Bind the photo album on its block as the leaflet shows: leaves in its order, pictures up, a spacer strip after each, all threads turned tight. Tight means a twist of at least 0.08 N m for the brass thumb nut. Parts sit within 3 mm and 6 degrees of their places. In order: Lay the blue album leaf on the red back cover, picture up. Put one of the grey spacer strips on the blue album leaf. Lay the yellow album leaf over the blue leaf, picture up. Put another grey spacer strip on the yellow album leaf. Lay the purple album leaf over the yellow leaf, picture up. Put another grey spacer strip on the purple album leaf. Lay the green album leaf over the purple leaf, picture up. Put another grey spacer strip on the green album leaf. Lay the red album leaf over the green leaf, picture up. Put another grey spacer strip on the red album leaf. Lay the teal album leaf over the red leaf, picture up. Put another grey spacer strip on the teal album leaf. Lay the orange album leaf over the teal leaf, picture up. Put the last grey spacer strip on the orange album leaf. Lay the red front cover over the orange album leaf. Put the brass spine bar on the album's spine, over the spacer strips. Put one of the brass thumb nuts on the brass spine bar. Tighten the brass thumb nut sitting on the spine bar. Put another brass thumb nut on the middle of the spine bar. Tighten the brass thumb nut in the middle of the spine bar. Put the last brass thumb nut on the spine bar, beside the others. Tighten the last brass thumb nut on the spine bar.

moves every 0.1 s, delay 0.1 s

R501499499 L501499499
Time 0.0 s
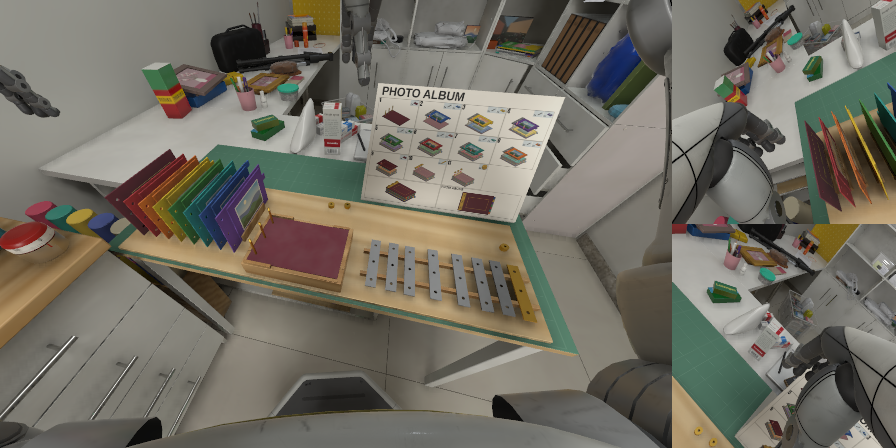C549 R506527358500600500495500600104t509490633i525612635m507613635r489613631e590505323 L382539329500600500505500400104t509510633i525388635m506387635r489387631e345538241 E497549

R501497499 L501496499
R501491499e499492501 L501490499e500490500
R502482498e500484501 L501482498e500483500
R502475498e500477501 L501475498e500476500
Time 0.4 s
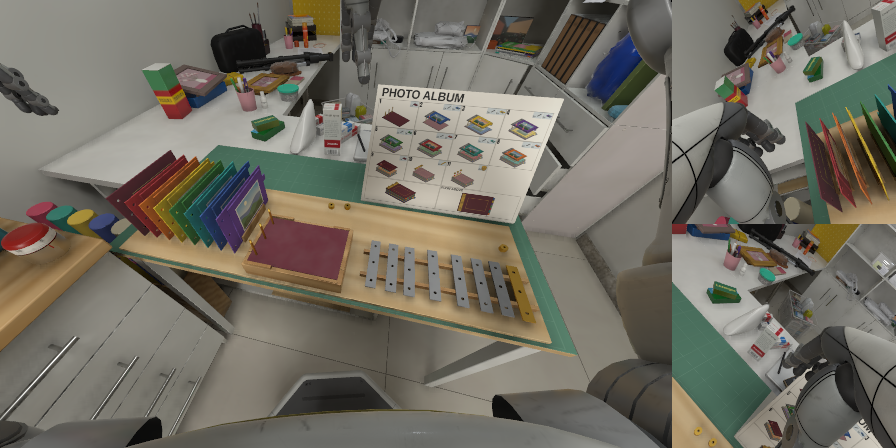C549 R506527358500600500495500600104t509490633i525612635m507613635r489613631e590506323 L382539329500600500505500400104t509510633i525388635m506387635r489387631e345539241 E497549

R501471499e498476500 L502471498e501471499
R501472499e498477500 L501472499e501471499
R501477499e499479501 L501477499e500476500
R501479499e500479501 L501478499e500478500
